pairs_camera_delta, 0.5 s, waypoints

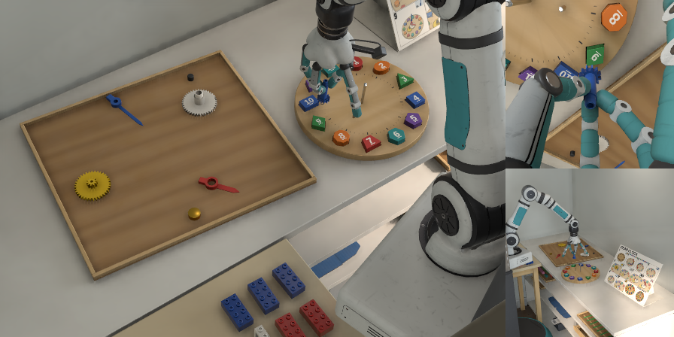R 152 -176 1627, -2 62 79, -94 25 -22, 9, tips 0 -12 145, 94 -30 143, 8 11 144, -7 10 145, -96 -31 142. Base. Camera 1316, 2 -61 -79

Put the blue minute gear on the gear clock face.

position x=+93 y=-43 z=+35 rotation rx=+0.2 ry=+0.9 rz=+0.9 grip=-9 thumb thumb_x=+0 thumb_y=+6 thumb_z=-4 index index_x=-2 index_y=+0 index_z=+1 middle middle_x=-3 middle_y=-5 middle_z=-3 ring ring_x=+3 ring_y=-5 ring_z=-3 little little_x=+0 little_y=+0 little_z=+0 | base forward=+0 left=+0 turn_left=+0.0
